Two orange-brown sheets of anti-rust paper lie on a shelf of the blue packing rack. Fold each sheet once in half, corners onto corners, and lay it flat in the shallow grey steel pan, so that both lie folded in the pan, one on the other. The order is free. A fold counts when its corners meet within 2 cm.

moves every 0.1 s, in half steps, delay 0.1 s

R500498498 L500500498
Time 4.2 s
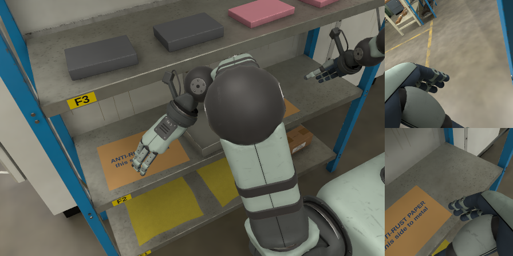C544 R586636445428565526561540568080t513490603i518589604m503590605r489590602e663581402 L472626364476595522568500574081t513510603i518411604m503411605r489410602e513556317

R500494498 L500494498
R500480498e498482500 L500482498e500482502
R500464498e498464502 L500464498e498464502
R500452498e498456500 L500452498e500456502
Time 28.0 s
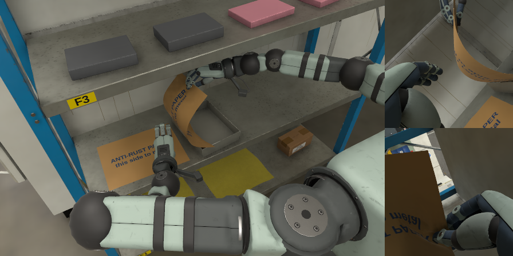C544 R491642448429569511430432476000t512533606i518542605m504540606r489538602e607622424 L474668406495575566513566426081t513524595i518397596m503397597r489396593e460604310

hold
hold
R522482510496500510500
R542468523490500518500e532522504
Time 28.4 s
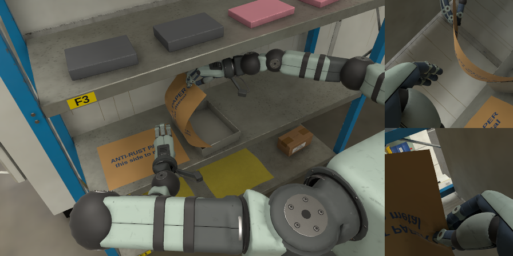C544 R491642448428569511431432476000t512533606i518542605m504540606r489538602e609622425 L474668406495575566513566426081t513524595i518397596m503397597r489396593e460604310

R552464529488500522500
R552466527488500520500
R550468525490500518500
R548470523492500516500
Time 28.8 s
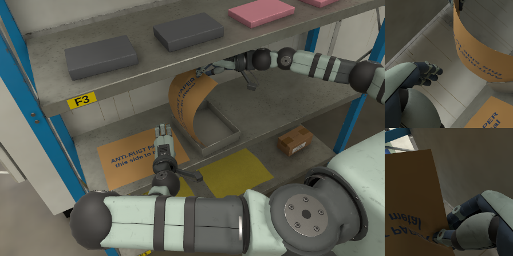C544 R501634454419558506442421483000t512533606i518542605m504540606r489538602e618626426 L474668406495575566513566426081t513524595i518397596m503397597r489396593e460604310

R546472521492500516500
R546472523494500514500
R548476523494500512500
R546478521494498512500
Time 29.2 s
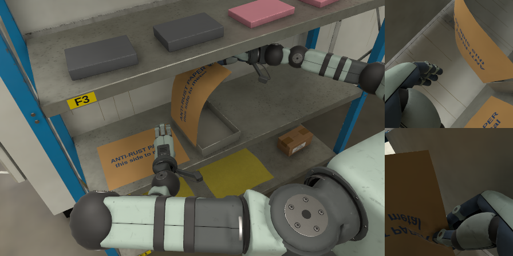C544 R511628459413550503450414488000t512533606i518542605m504540606r489538602e626628426 L474668406495575566513566426081t513524595i518397596m503397597r489396593e460604310

R528484510
R510494504498500502500
hold
hold
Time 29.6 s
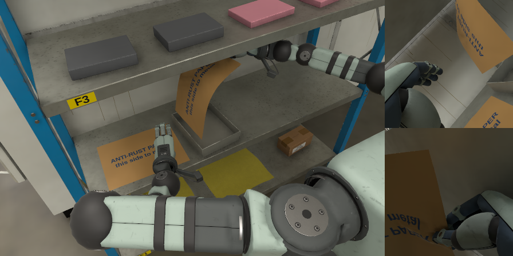C544 R515625462411546502454412490000t512533606i518542605m504540606r489538602e627628426 L474668406495575566513566426081t513524595i518397596m503397597r489396593e460604310

hold
hold
hold
R502498498
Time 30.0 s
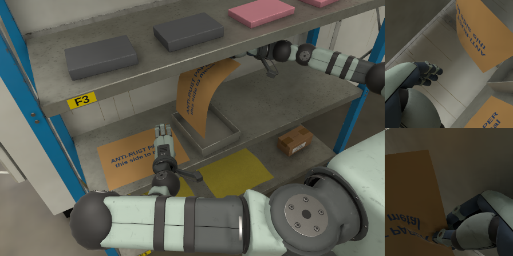C544 R515625462411546502454412490000t512533606i518542605m504540606r489538602e627628426 L474668406495575566513566426081t513524595i518397596m503397597r489396593e460604310

hold
hold
hold
hold
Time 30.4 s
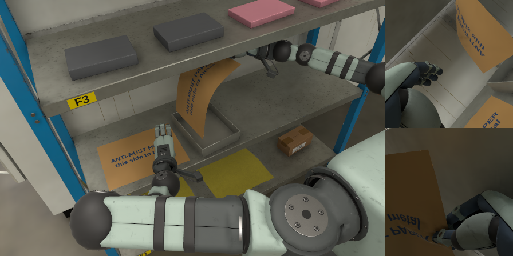C544 R515625462411546502454412490000t512533606i518542605m504540606r489538602e627628426 L474668406495575566513566426081t513524595i518397596m503397597r489396593e460604310

hold
hold
hold
hold
hold
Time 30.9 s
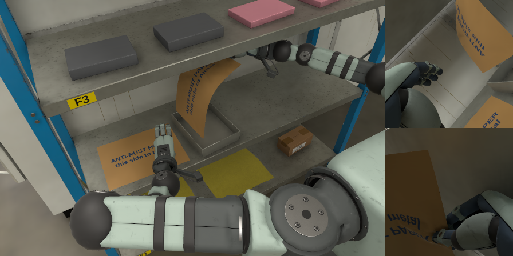C544 R515625462411546502454412490000t512533606i518542605m504540606r489538602e627628426 L474668406495575566513566426081t513524595i518397596m503397597r489396593e460604310

hold
R506518498512496494500
R510536498524492488500
R510544498528492486500
R502546492526492484500
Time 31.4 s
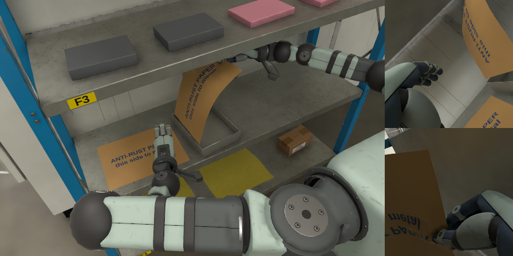C544 R517632461415552505449418476000t512533606i518542605m504540606r489538602e628626427 L474668406495575566513566426081t513524595i518397596m503397597r489396593e460604310

R478538482518496486500e476496500
R454526467510498488500
R440520461504500490500
R440514463504500494500
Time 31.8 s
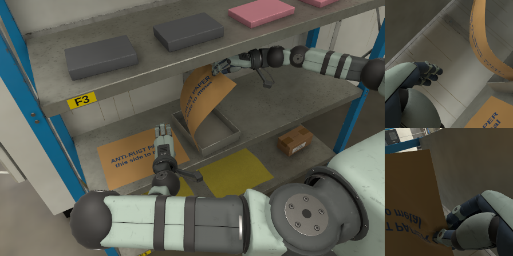C544 R509640456420559508442425467000t512533606i518542605m504540606r489538602e621625426 L474668406495575566513566426081t513524595i518397596m503397597r489396593e460604310

R442512463504500494500
R446510463504500494500
R446510465502502494500
R450510467502502496500
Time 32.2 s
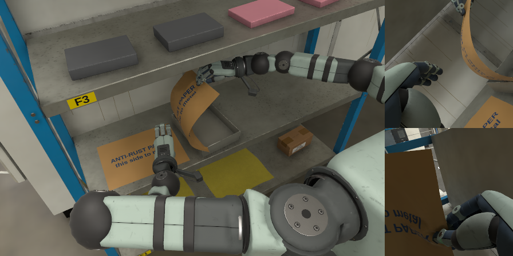C544 R494643448423563510438429466000t512533606i518542605m504540606r489538602e611624425 L474668406495575566513566426081t513524595i518397596m503397597r489396593e460604310

R468504478502500498500
hold
hold
hold
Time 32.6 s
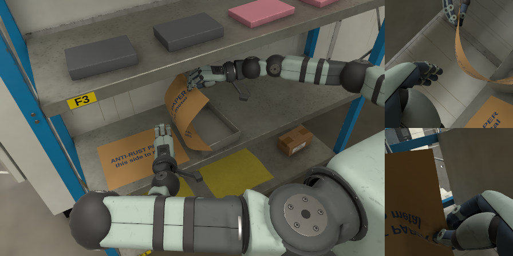C544 R492643446423563510438430465000t512533606i518542605m504540606r489538602e608624424 L474668406495575566513566426081t513524595i518397596m503397597r489396593e460604310

hold
hold
R528482512496502508500e522514502
R554468525492504516500e546522507
R566466531492506518500e558520507
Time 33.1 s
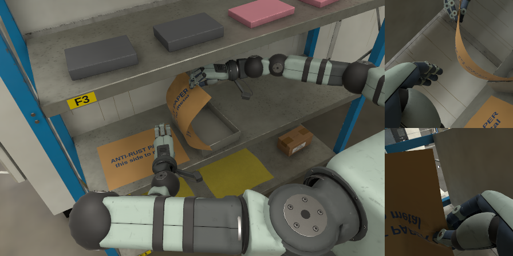C544 R497640449420559510441426468000t512533606i518542605m504540606r489538602e613626425 L474668406495575566513566426081t513524595i518397596m503397597r489396593e460604310

R564468529492506516500e552518505
R562474527492508514500
R560476525494510510500
R558480521496512506500
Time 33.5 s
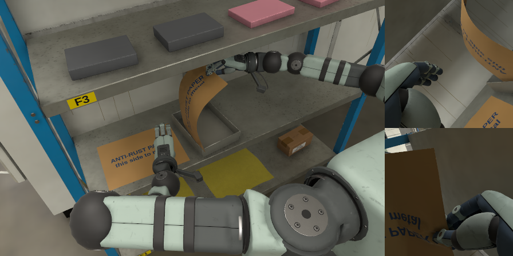C544 R510634455415552512447419476000t512533606i518542605m504540606r489538602e626629425 L474668406495575566513566426081t513524595i518397596m503397597r489396593e460604310

R556482517496512506500
R556486513498514506500
R556488511498516506500
R556488511500516506500
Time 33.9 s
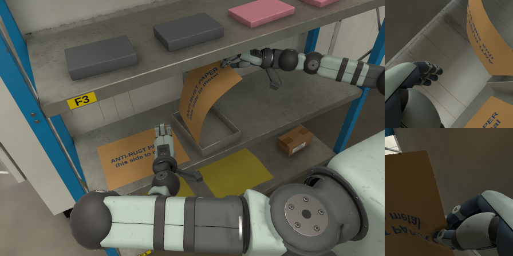C544 R523631459415548521449416484000t512533606i518542605m504540606r489538602e639631424 L474668406495575566513566426081t513524595i518397596m503397597r489396593e460604310

R552492507500514504500
R534494504500510504500e528510490
R512496500500504502500e506510494
hold
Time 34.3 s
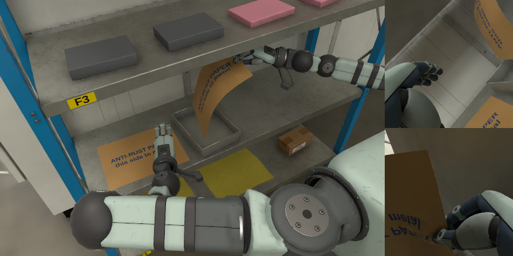C544 R529630460415546526449415487000t512533606i518542605m504540606r489538602e646632422 L474668406495575566513566426081t513524595i518397596m503397597r489396593e460604310

hold
R502500500
hold
hold
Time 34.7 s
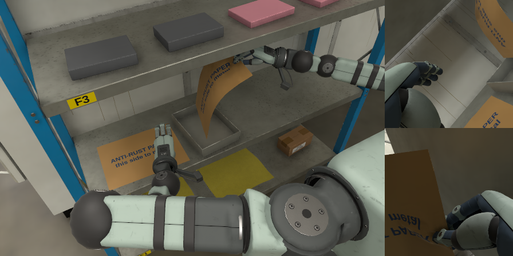C544 R529630460415547526449415487000t512533606i518542605m504540606r489538602e645632422 L474668406495575566513566426081t513524595i518397596m503397597r489396593e460604310

hold
hold
hold
hold
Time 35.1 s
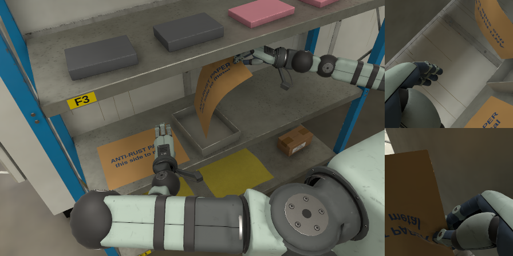C544 R529630460415547526449415487000t512533606i518542605m504540606r489538602e645632422 L474668406495575566513566426081t513524595i518397596m503397597r489396593e460604310

hold
hold
hold
hold
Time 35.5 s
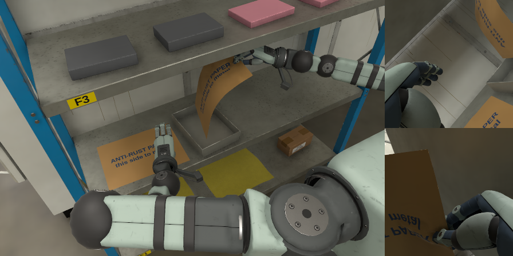C544 R529630460415547526449415487000t512533606i518542605m504540606r489538602e645632422 L474668406495575566513566426081t513524595i518397596m503397597r489396593e460604310

hold
hold
R502510498
R504522498
R504528498
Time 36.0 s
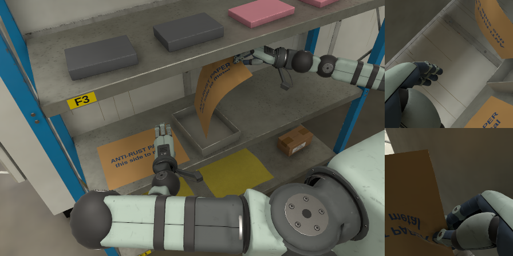C544 R529632460415546526449415487000t512533606i518542605m504540606r489538602e646633422 L474668406495575566513566426081t513524595i518397596m503397597r489396593e460604310

R504528498
R504528496
R500526496
R482522494502494494500
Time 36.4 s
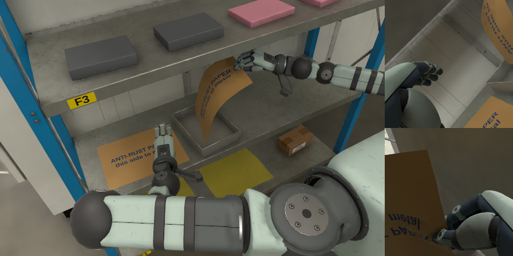C544 R529639460415547526449415487000t512533606i518542605m504540606r489538602e645635421 L474668406495575566513566426081t513524595i518397596m503397597r489396593e460604310

R462516492504488490500
R452512489504486488500
R448510487504484488500
R444506485504484490500e436488511
